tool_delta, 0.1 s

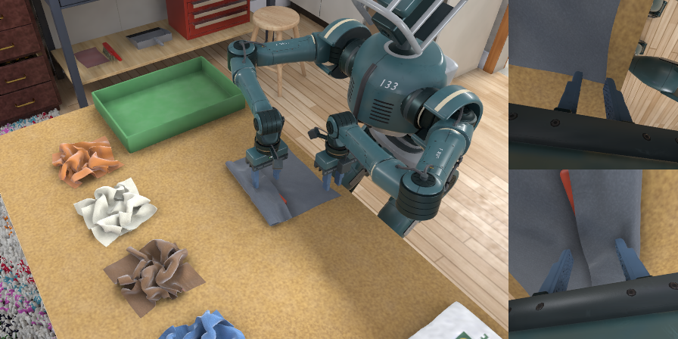R 40 967 981, 0 100 1, -86 0 -51, 59. L 226 952 950, 0 100 0, 86 0 51, 30. Base. Camera 999, 0 69 73, 100 -1 0

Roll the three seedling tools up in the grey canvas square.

R500505502500500500501 L500500500 B500500500
